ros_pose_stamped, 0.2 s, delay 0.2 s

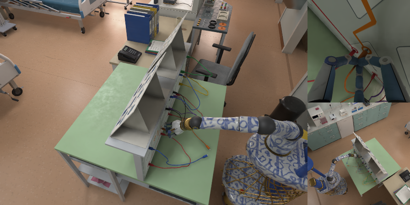R 757 201 131, 67 -5 -74, 30 -89 33, 0, tips 0 -8 134, 6 3 130, -7 6 135. Base. Camera 578 868 1185, 25 -61 -75, -93 -37 0
pose: {position: {x: 0.7575, y: 0.2012, z: 0.1311}, orientation: {x: 0.909, y: 0.207, z: 0.346, w: 0.105}}
gripper: {position: 0.0000}
thumb: {thumb_x: 0.0000, thumb_y: -0.0083, thumb_z: 0.1335}
index: {index_x: 0.0057, index_y: 0.0028, index_z: 0.1305}
middle: {middle_x: -0.0068, middle_y: 0.0061, middle_z: 0.1346}
base: {forward: 0.0000, left: 0.0000, turn_left: 0.000}

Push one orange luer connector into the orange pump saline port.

pose: {position: {x: 0.7509, y: 0.1989, z: 0.1297}, orientation: {x: 0.909, y: 0.206, z: 0.346, w: 0.105}}
gripper: {position: 0.0052}
thumb: {thumb_x: 0.0000, thumb_y: 0.0075, thumb_z: 0.1220}
index: {index_x: -0.0077, index_y: -0.0047, index_z: 0.1186}
middle: {middle_x: 0.0129, middle_y: -0.0075, middle_z: 0.1158}
